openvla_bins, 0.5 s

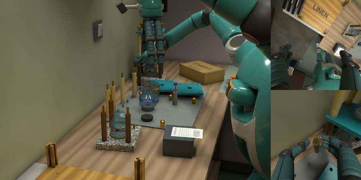R 23 -141 2046, -48 37 80, 79 -21 57, 31, tips 0 -25 146, 12 23 146, -12 23 147. L 37 -95 943, 1 94 34, -16 -34 93, 126, tips 0 75 145, 12 -74 147, -12 -74 147. Base. Camera 703, -1 -94 -34

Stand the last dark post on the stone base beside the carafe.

128 138 132 128 128 128 59 128 130 128 128 127 128 128 126 128 128 128 128 128 128 128 255 128 128 128 128 128 128 128 128 128 128 128 128
